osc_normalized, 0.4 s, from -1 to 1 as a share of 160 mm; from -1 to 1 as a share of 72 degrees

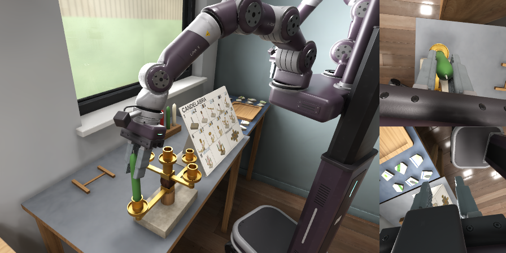R 320 -121 321, 0 -1 -100, -98 -18 0, 40. L 41 789 247, -11 33 -94, 94 34 1, 23. Base. Camera -378 936 582, 73 -52 -44, -57 -82 5

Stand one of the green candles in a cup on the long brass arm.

[0.000, 0.000, 0.000, 0.000, 0.000, 0.000, 0.15, 0.001, -0.001, -0.002, 0.000, 0.003, 0.000, 0.19, 0.000, 0.000, 0.000]
